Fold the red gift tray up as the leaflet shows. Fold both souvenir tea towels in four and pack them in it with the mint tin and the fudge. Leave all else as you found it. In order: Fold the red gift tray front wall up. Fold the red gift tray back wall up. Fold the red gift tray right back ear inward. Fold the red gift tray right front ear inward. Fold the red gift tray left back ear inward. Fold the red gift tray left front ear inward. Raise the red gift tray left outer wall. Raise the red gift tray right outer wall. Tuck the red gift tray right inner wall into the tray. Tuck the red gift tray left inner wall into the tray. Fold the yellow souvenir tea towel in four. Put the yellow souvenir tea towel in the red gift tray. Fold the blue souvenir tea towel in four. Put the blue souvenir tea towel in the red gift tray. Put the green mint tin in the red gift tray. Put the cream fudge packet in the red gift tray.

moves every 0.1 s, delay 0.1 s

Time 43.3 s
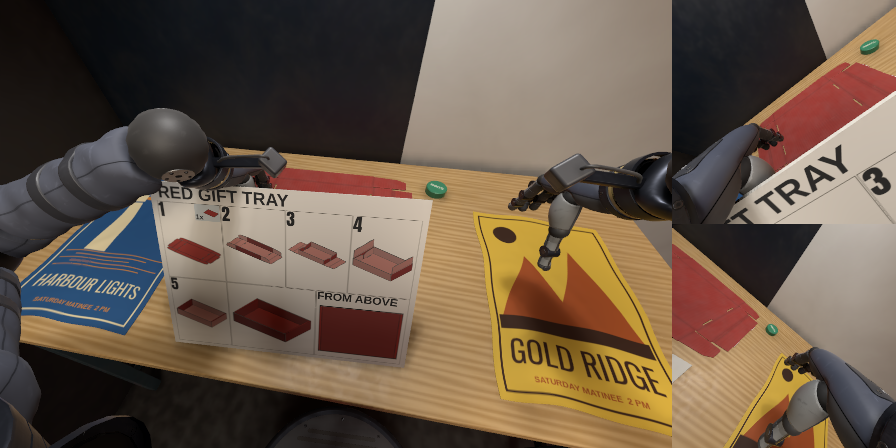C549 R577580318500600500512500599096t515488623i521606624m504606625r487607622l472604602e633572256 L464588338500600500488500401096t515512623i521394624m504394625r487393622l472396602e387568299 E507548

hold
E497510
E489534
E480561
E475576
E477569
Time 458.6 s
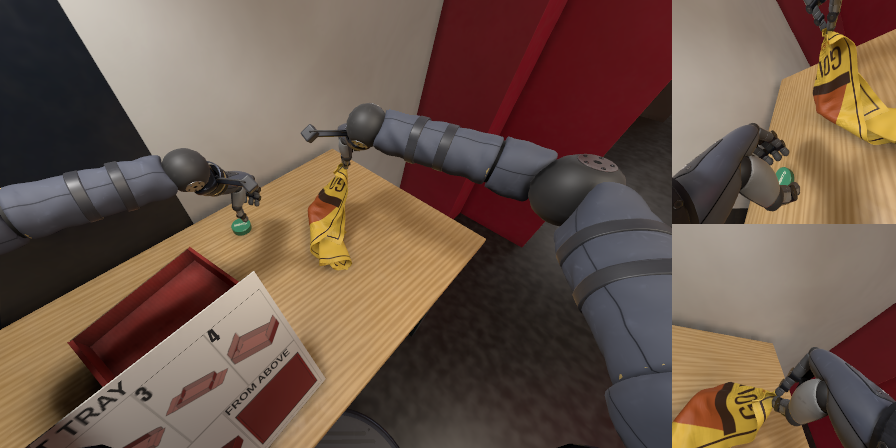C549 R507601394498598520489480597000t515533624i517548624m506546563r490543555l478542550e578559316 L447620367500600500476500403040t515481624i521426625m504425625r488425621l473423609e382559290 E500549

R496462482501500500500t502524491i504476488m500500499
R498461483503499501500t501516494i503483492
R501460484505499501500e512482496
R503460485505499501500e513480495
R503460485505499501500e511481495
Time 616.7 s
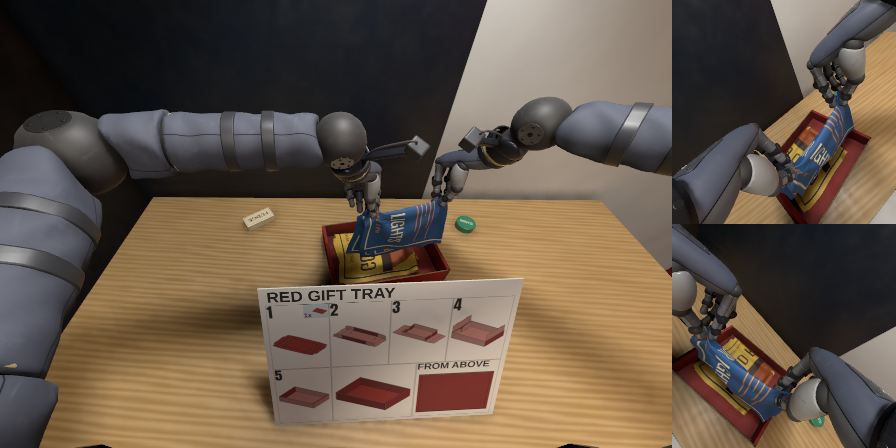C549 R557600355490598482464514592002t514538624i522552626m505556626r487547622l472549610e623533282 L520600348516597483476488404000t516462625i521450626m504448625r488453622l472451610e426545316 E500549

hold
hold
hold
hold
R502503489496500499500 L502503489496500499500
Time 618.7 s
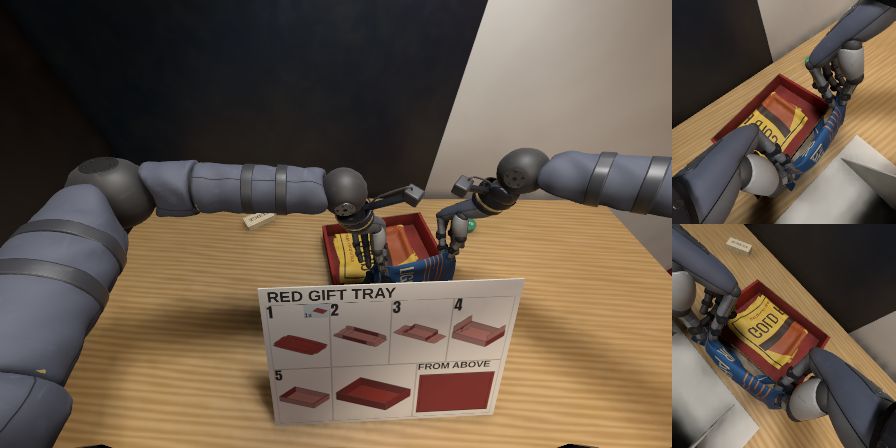C549 R562621335495588453466543583001t514538624i522552626m505556626r487547622l472549610e624541282 L525621328522586455474460412000t516462625i521450626m504448625r488453622l472451610e427561317 E500549

hold
hold
hold
R500499500
hold
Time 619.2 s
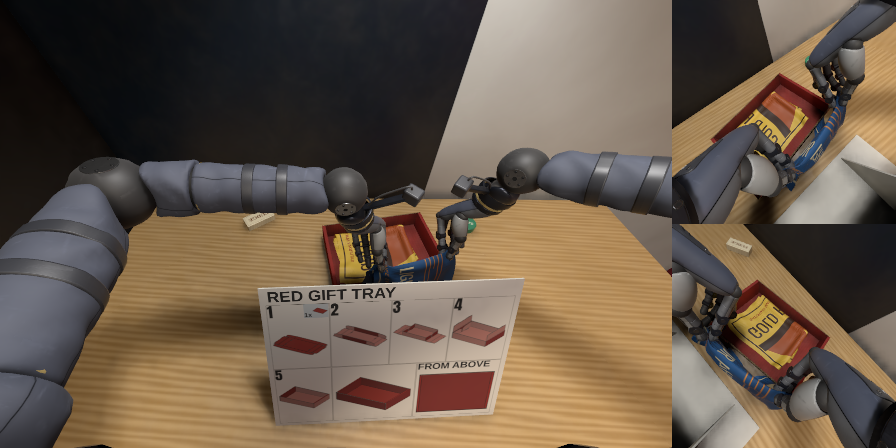C549 R561621335495588453466543584001t514538624i522552626m505556626r487547622l472549610e624541282 L525621328522586455474460412000t516462625i521450626m504448625r488453622l472451610e427561317 E500549

hold
hold
hold
hold
hold
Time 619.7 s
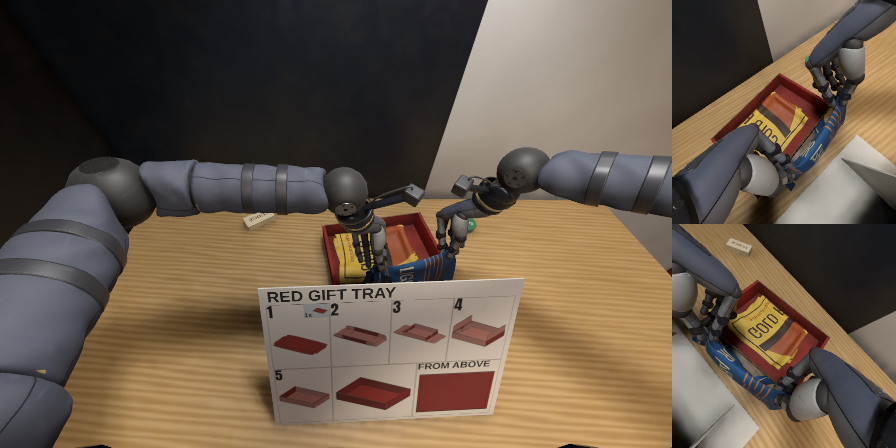C549 R561621335495588453466543584001t514538624i522552626m505556626r487547622l472549610e624541282 L525621328522586455474460412000t516462625i521450626m504448625r488453622l472451610e427561317 E500549

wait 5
R497501508 L498500507
R495501515 L496501515
R495502519 L494502519501500500500
R495502519 L494502519
R495502518501500500500 L495502519e500499500
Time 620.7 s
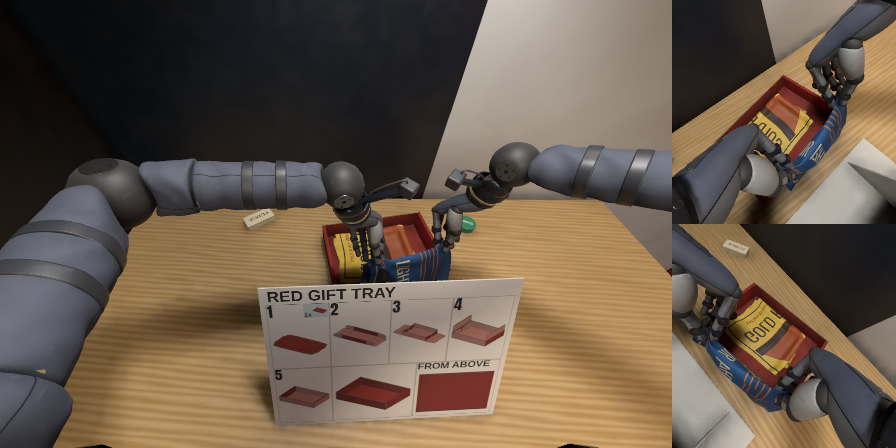C549 R560621341495588453466543583001t514538624i522552626m505556626r487547622l472549610e621541287 L523621333522587455474461412000t516462625i521450626m504448625r488453622l472451610e427561317 E500549

R496502518 L495502518e500499500
R496502518501500500500 L495501518501500500500e500499500
R495502518 L495502517
R496505517501500500500 L496505517501500501500
R497508515502500500500 L497509515
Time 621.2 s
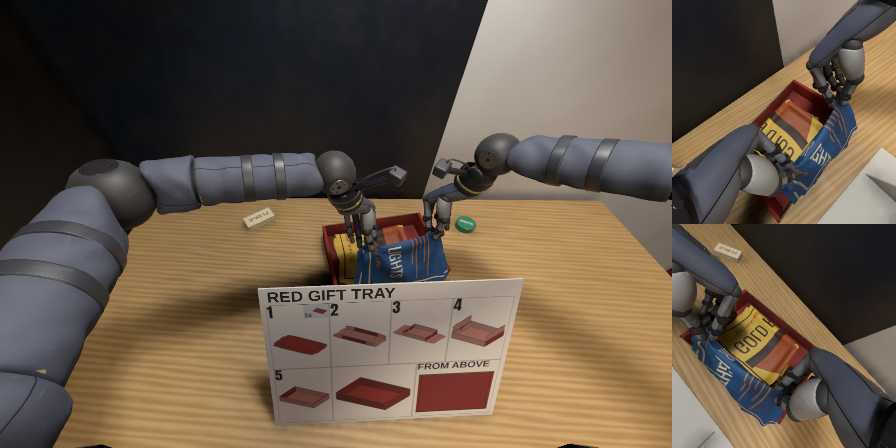C549 R557623351495588454466542584001t514538624i522552626m505556626r487547622l472549610e614543295 L521623344522587456474462411000t516462625i521450626m504448625r488453622l472451610e428562317 E500549

R498510514 L497510514501500500500
R497510514501500501500e490503509 L497510514502500500500
R497509514501500501500e490503509 L497510514
R497509515502500500500e491506508 L497510514
R497510514 L497509514501500500500
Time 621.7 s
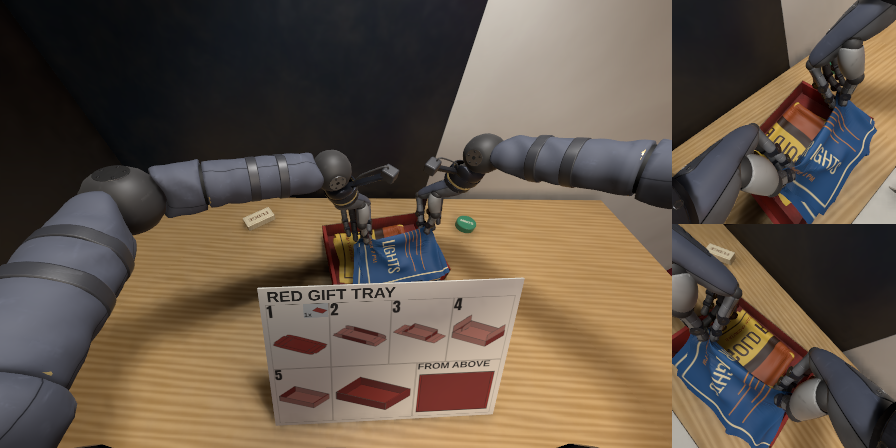C549 R556628359494589456465540585001t514538624i522552626m505556626r487547622l472549610e609546300 L519628352521588458475463411000t516462625i521450626m504448625r488453622l472451610e430565317 E500549

R498509513501500500500 L497509513502500500500
R498505508 L498505508
R499502503 L499502502
hold
hold
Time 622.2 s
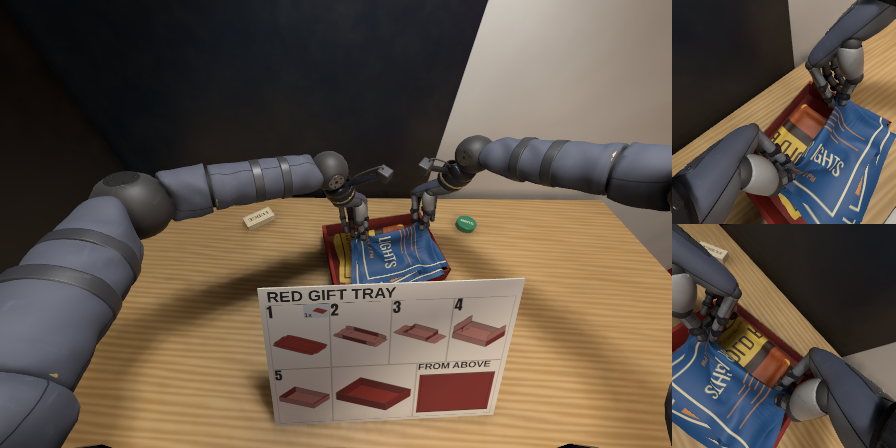C549 R555631364494590457465539585001t514538624i522552626m505556626r487547622l472549610e607548302 L518631357521589459474465410000t516462625i521450626m504448625r488453622l472451610e431566316 E500549

L500500500
hold
hold
hold
hold
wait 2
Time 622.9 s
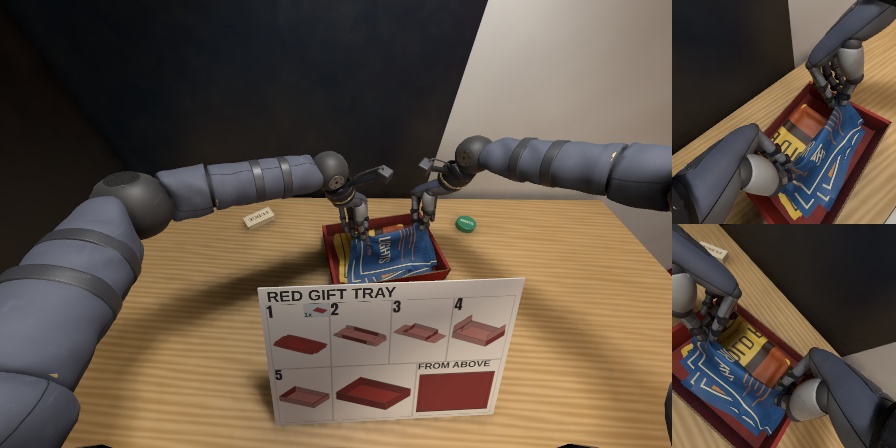C549 R555631364494590457465539585001t514538624i522552626m505556626r487547622l472549610e607548302 L518631357521589459475465410000t516462625i521450626m504448625r488453622l472451610e431566317 E500549

R499503503 L499503503
R498507506501500500500 L498507507
R497509508 L497509508501500501500
R498509509501500500500 L497509508
R498509508 L497509508
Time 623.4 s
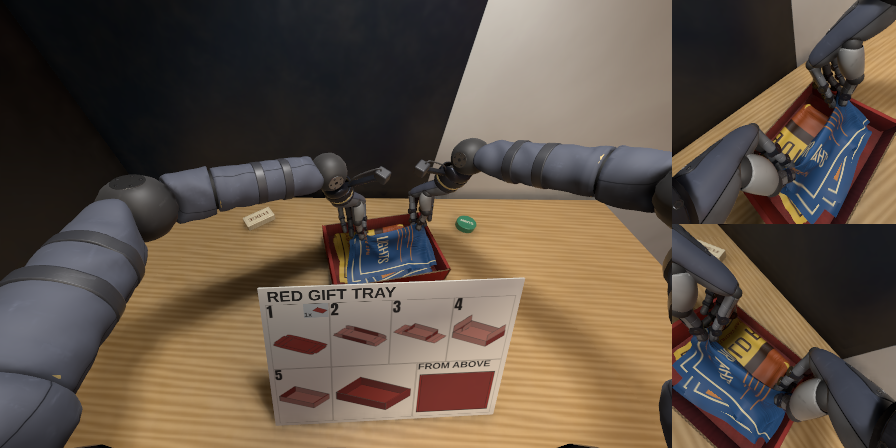C549 R554634367494590458465538586001t514538624i522552626m505556626r487547622l472549610e605550303 L517634359520589460475465410000t516462625i521450626m504448625r488453622l472451610e432568316 E500549

R498509507501500500500 L497509507501500500500
R498508507 L498509507e504501500
R499509506502500500500 L498509507501500500500
R499509506 L499508506502500500500
R499509506502500500500 L499509505
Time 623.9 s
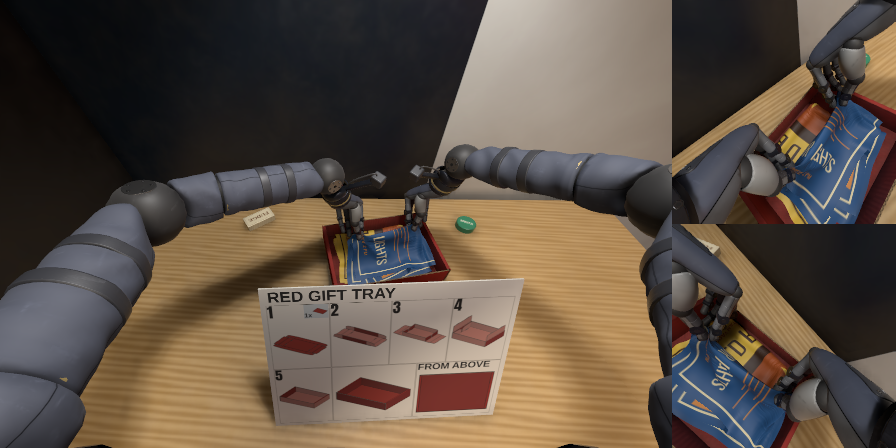C549 R553640371494591460465536587001t514538624i522552626m505556626r487547622l472549610e601555306 L516640364520590462475467409000t516462625i521450626m504448625r488453622l472451610e434570316 E500549

R499509506 L499509506502500500500
R499508506502500501500 L498508506
R499505503 L499505503501500501500
hold
hold
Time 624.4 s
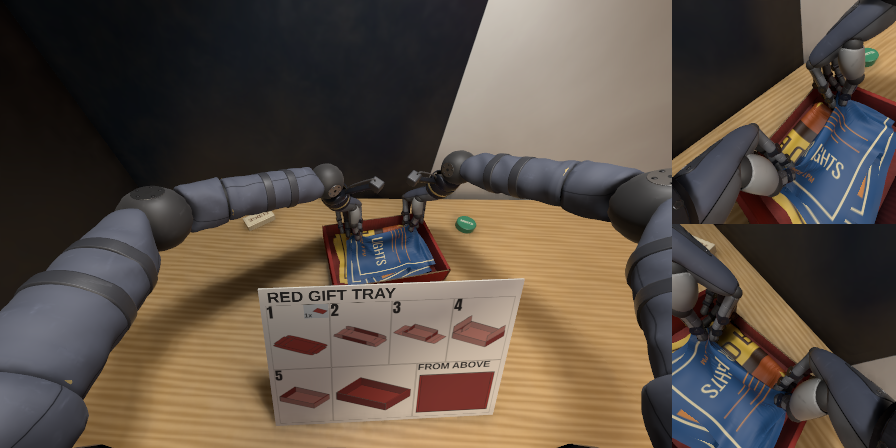C549 R552643373493592462465533587001t514538624i522552626m505556626r487547622l472549610e600558307 L516643366520591464475469408000t516462625i521450626m504448625r488453622l472451610e435572316 E500549

hold
hold
Rt504525489i498485493m500493496r500505500l499504500 Lt502474488i498513494m500503497r499496501l500496500
Rt502506497i499501498m499502498r499514502l499509500 Lt500494496i500496500m500494499r499489501l499490500
Rt501492500i500512499m499508499r500516500l500515500 Lt499508500i500488500m500487501r500484501l500485500
Rt502489501i500515500m500508499 L499500500t500512500i502485500m500487501r501489500
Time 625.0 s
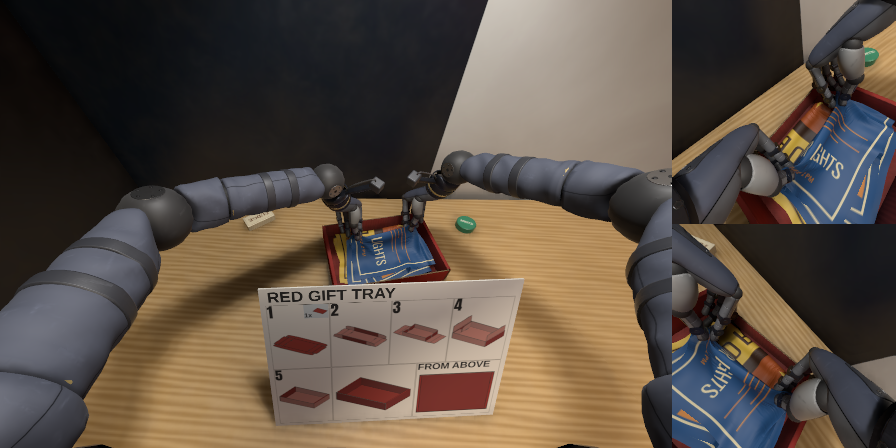C549 R552643373493592462465533587002t513539624i521554626m504558626r487551622l472553610e600558307 L516643366520591464475469408000t515461624i519448626m504447624r487449622l472447609e435572316 E500549

Rt501487501i500512499m500507500r501509499 Lt500514502i501486499m500490501r501492499
Rt500493501i500505500m500503500l501505499 Lt500506501i501494500m500496500r500495499l501495500
Rt500498500i500499499r500503500 Lm500499500
Rt500501500i500498500l500503500 Lt500499500i500502500m500501500
hold
